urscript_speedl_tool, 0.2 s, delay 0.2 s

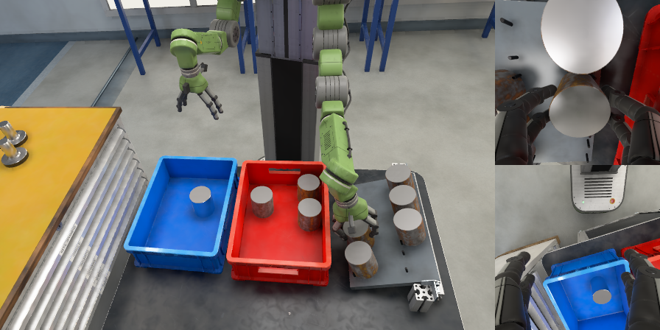R -246 791 1029, 0 100 0, 92 0 -40, 126, tips 18 -74 147, 18 74 147, -18 74 147, -18 -74 147. L 239 952 600, 30 95 -4, -95 30 12, 60, tips 20 40 147, 18 -36 147, -18 -37 147, -18 42 147. Base. Camera 1798, -7 73 68, 100 10 0

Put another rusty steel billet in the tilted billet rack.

speedl(in_tool([-0.001, 0.002, 0.000, 0.00, 0.00, 0.00]), a=5) # right
rq_move(0) # right
set_thumb([0.000, 0.000, 0.000]) # right
set_index([0.000, 0.000, 0.000]) # right
set_middle([0.000, 0.000, 0.000]) # right
set_ring([0.000, 0.000, 0.000]) # right
speedl(in_tool([0.002, 0.001, 0.001, 0.00, 0.00, 0.00]), a=5) # left
rq_move(118) # left
set_thumb([-0.002, 0.027, 0.001]) # left
set_index([0.000, -0.022, 0.000]) # left
set_middle([0.000, -0.028, 0.001]) # left
set_ring([0.000, 0.025, 0.000]) # left
set_base([0.000, 0.000, 0.00])
